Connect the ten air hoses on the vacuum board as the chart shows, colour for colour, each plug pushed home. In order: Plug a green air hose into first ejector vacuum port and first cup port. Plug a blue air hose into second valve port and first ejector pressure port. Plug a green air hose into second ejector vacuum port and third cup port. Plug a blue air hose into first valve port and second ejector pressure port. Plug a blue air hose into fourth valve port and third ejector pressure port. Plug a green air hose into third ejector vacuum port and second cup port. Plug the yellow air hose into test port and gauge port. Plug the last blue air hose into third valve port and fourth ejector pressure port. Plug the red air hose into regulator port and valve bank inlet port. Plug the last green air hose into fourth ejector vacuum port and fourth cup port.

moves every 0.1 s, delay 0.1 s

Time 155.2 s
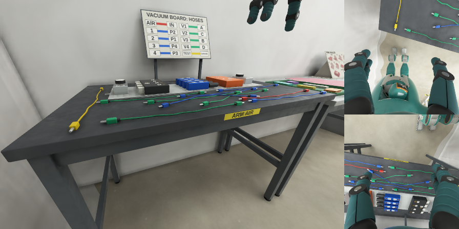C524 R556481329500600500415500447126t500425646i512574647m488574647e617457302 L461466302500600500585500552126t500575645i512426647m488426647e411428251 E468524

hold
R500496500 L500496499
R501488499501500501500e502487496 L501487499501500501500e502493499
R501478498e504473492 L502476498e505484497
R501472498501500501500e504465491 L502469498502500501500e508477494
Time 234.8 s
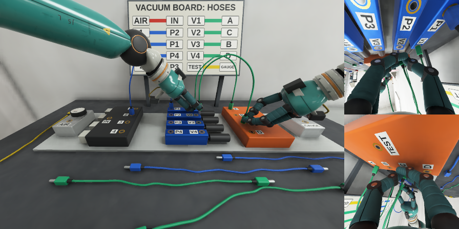C528 R559545328444571543469531410000t500496643i512497642m488516647e628468248 L520542339568570524486481597000t500510645i512505641m488489646e422476285 E500529

L500506500
Lt500486494i500501500m500520491
Lt500482491i500503498m500522489
L500505500t500479489i500505497m500524488
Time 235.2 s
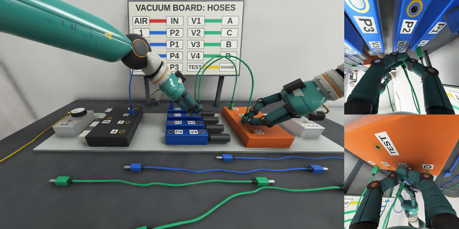C528 R559545328444571544469531410000t500496643i512497642m488516647e628468248 L520544339568569524486481597000t500510645i512505641m488489646e423478285 E500529

Lt500476487i500507496m500527486
L500502499t500472483i500510493m500530483
L500497499t500471482i500511493m500531482
L500491500
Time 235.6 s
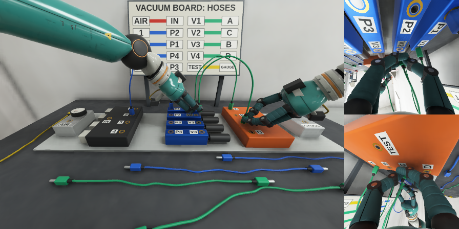C528 R559545328444571543469531410000t500496643i512497642m488516647e628468248 L520543339568569524486481597000t500509645i512506640m488489646e422477285 E500529

L500486501t500474484i500509494m500530483
L500488500t500479489i500505497m500526486
Lt500485493i500501500m500522490
Lt500489495i500498501m500519491
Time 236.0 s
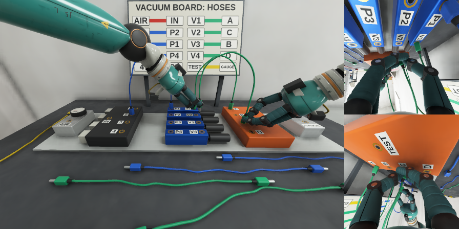C528 R559545328444571543469531410000t500496643i512497642m488516647e628468248 L520539339568570524486481597000t500509645i512506640m488489646e422474285 E500529

hold
Lm500519491
hold
L500499500503500502500
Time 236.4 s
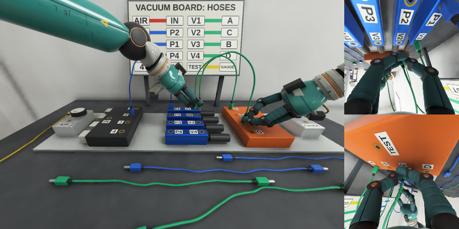C528 R559545328444571543469531410000t500496643i512497642m488516647e628468248 L520539339568570524486481597000t500510645i512505641m488488646e422474285 E500529

L499498499507500504500
L498497500510499505500e507471502
L497498500510499506500
L499498499506500504500
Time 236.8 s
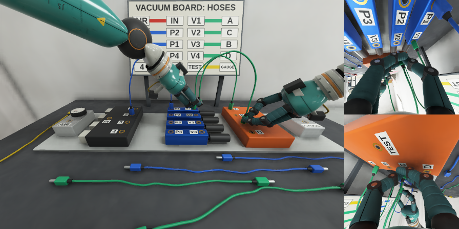C528 R559545328444571543469531410000t500496643i512497642m488516647e628468248 L519538339563571533487468594000t500510645i512505641m488488646e424464286 E500529

hold
hold
hold
hold
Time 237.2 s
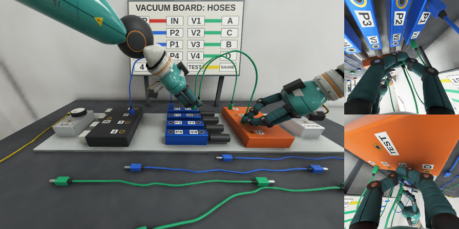C528 R559545328444571543469531410000t500496643i512497642m488516647e628468248 L519538339562571534487466593000t500510645i512505641m488488646e425463286 E500529

hold
L499506500
L497512500
L498510500
hold
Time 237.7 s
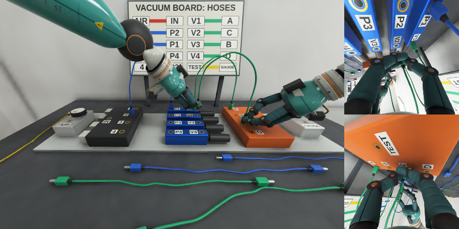C528 R559545328444571543469531410000t500496643i512497642m488516647e628468248 L518541339562571534487466593000t500510645i512505641m488488646e424465286 E500529

L501500500501500500500
hold
Rt500525483m500467482
L500501501
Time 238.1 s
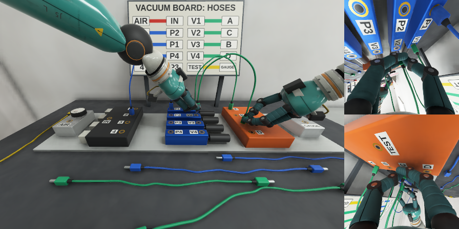C528 R559545328444571543469531410000t500496643i512497642m488516647e628468248 L518541339562571535487466593000t500510645i512505641m488488646e424465286 E500529

L500503500
L500505500
L501506500
L501506500
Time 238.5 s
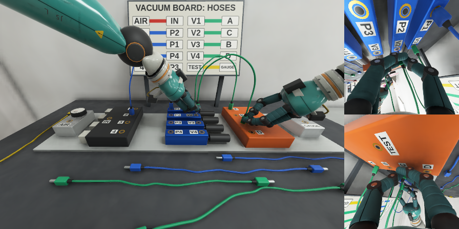C528 R559545328444571543469531410000t500496643i512497642m488516647e628468248 L518542339562571534487466593000t500510645i512505641m488488646e425465286 E500529

L500506500
L500507500
Lt500486494i500501500m500520491
L500504500t500483492i500503499m500523489
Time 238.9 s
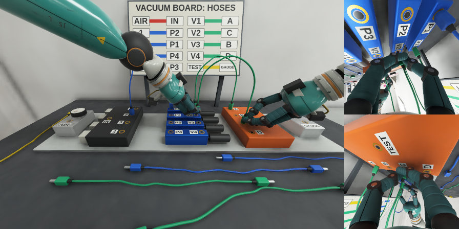C528 R559545328444571543469531410000t500496643i512497642m488516647e628468248 L519545339562570535487465593000t500510645i512505641m488489646e425467286 E500529

Lt500480489i500505497m500525487
Lt500477487i500507496m500527486
Lt500474485i500509495m500529484
Lt500472483i500511493m500532482
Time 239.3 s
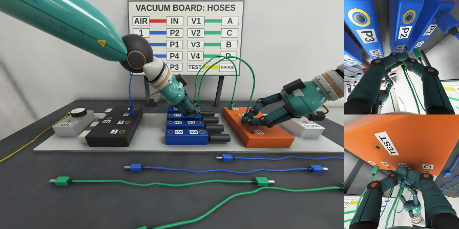C528 R559545328444571543469531410000t500496643i512497642m488516647e628468248 L518545339562570535487465593000t500509645i512506641m488489646e425467286 E500529

L500504500e504499501
L501509501
L501514501
L500518500
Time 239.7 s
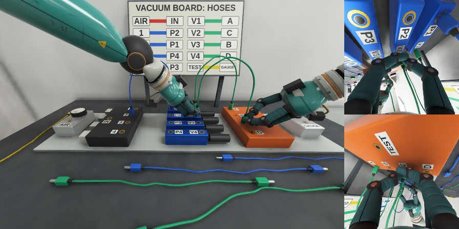C528 R559545328444571544469531410000t500496643i512497642m488516647e628469248 L519546339562570535487465593000t500509645i512507640m488489646e426468286 E500529

L500518500
Lt500470480m500528487
hold
hold
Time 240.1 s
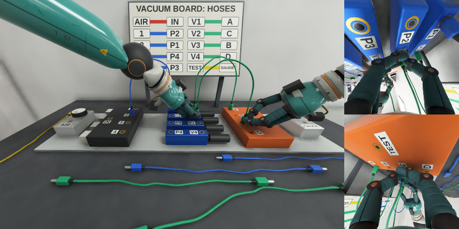C528 R559546328444571544469531410000t500496643i512497642m488516647e628469249 L519548339563569535487465593000t500508644i512507640m488488646e426469287 E500529

L501512500
L501507500
L501501500t500477486i500508495m500522490
L501500500t500492496i500503498m500508497
Lt500501500i500499500m500500499
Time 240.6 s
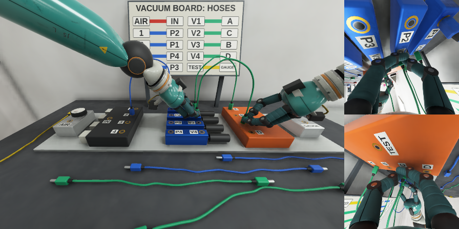C528 R559545328444571543469531410000t500496643i512497642m488516647e628469248 L518547339563570535487466593000t500508644i512507640m488488646e426469287 E500529

Lt500502500i500498500m500498500
Lt500502500i500496501m500497500
Lt500503500i500495501m500497500
Lt500502500m500497500
Lm500498500
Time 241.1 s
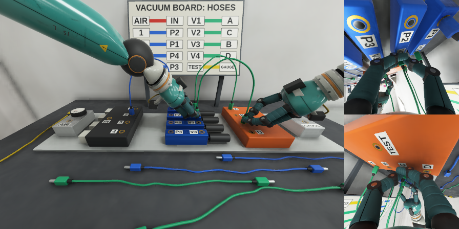C528 R559545328444571543469531410000t500496643i512497642m488516647e628468248 L518547339562571535487466593000t500512644i512504640m488484646e426468286 E500529

Lt500502500i500489503m500501500
Lt500502501i500487505m500502500
Lt500502501i500487505
Li500488504
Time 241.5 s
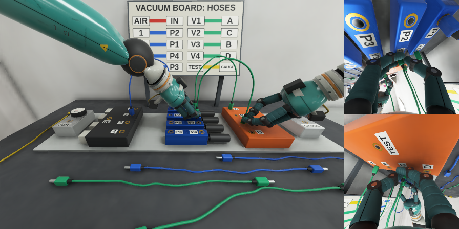C528 R559545328444571543469531410000t500496643i512497642m488516647e628468248 L519547339562570535487465593007t500514645i512496642m488484646e426468286 E500529

L500502499t500501500i500488504
L500497499i500487505
Rt500524484 L500492499t500496500i500494505m500504500
L500493500i500500502m500505500
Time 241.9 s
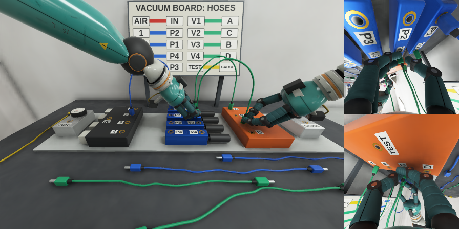C528 R559545328444571543469531410000t500496643i512497642m488516647e628468248 L519545339562571535487465593012t500515645i512487646m488485647e425467286 E500529

Lt500495500i500506500m500505500
Lt500495500i500507499m500505500
Lt500495500i500506499m500505500
Lt500495500i500506499m500506499
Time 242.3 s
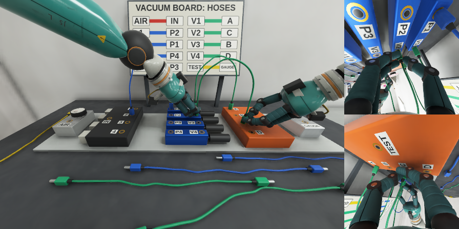C528 R559545328444571543469531410000t500496643i512497642m488516647e628468248 L519544339562571535487466593003t500510645i512490647m488489647e425466286 E500529

Lt500499499i500502499m500504499
Lt500495497i500505498m500505498
Lt500493497i500505498m500506498
hold
Lt500495498
Lm500507497
hold
L501504501
L501507501
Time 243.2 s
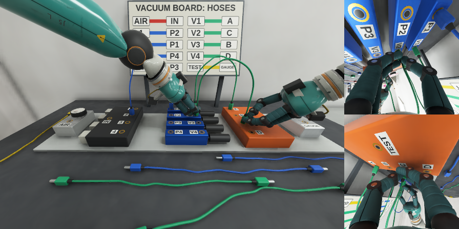C528 R559545328444571544469531410000t500496643i512497642m488516647e628468248 L518544339562571534487466593000t500507645i512494646m488491647e425466286 E500529

L501510501
Rt500520489i500491495m500470485 L500512501
Rt500514493i500495498m500474488 L500514501
Rt500509496i500499500m500479491 L500516501
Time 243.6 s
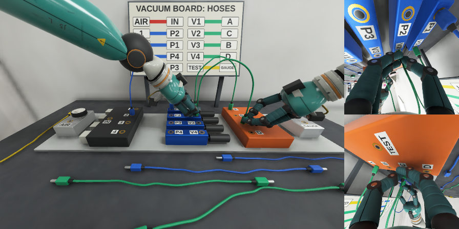C528 R559546328444571544469531410000t500495644i512497642m488516647e628469249 L519544339563569535487465593000t500509645i512496645m488492646e425467287 E500529

Rt500509496i500500499m500480491 L500517502
Ri500499499 L500516502e507504502
Le507503502
Rt500512494i500497499m500479491
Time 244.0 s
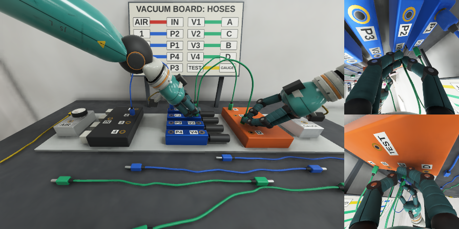C528 R559546328445571544469531410000t500494645i512498642m488516647e628469249 L519544339563569535487465593000t500509645i512496645m488492646e425467287 E500529

Rt500517491i500493497m500476489 L500514502
Rt500520488i500491495m500473487 L500508502
Rt500523486i500489494m500471485 L500501502
Rt500525484i500488492m500469483 L500499502
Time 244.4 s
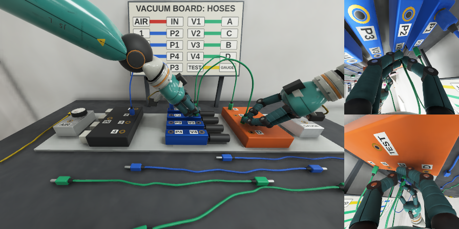C528 R558545328444571543469531410000t500495644i512497642m488516647e628468248 L518544339562570535487466593000t500508645i512496646m488492647e425466287 E500529

Rt500526483i500487492m500467483 L501499501
Rm500467482 Lt500494498i500504498
Lt500493498i500505498m500508497
Rt500524485i500489493m500469483
Rm500468483 Lt500492497i500505498m500510496
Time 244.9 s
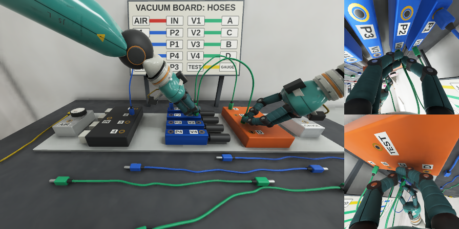C528 R559545328444571543469531410000t500495644i512496641m488516647e628468248 L518543339562571534488466593000t500507645i512496645m488491647e425465286 E500529

Rt500520488i500491494m500474488 Lt500494497i500504498m500508496
Rt500507497i500497498m500491497 Lt500498499i500501499m500503499
Rt500499500i500501500m500501500 L501502500t500501500i500499500m500499500
Rt500498500i500502500m500502500 Lt500503500i500497500m500498500
Rt500497500i500503500m500502500 Lt500504500i500496500m500496500
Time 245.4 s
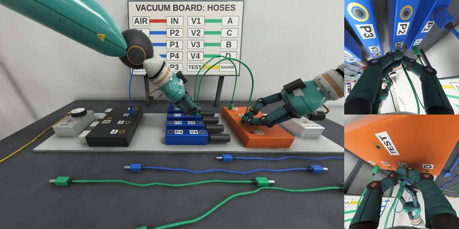C528 R559545328444571544469531410000t500494644i512498642m488517648e628468248 L518543339562571535487465593000t500507645i512496645m488490647e425465286 E500529

Rt500496499i500504500m500503499 Lt500505500i500495500m500495500
R501501499t500489501i500515503m500507499 L499501500t500512500i500488501m500491500
R506493494t500488502i500518505m500507499 L493493496t500510500m500493499
R512485489i500515504m500503499 L486485492i500492501
